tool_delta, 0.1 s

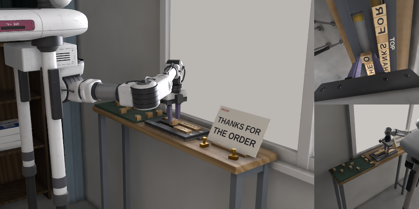R 72 502 1693, 1 100 0, 80 -1 60, 31. Base. Camera 564, 0 25 97, 100 0 0

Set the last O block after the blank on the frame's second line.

R499500506500500500469
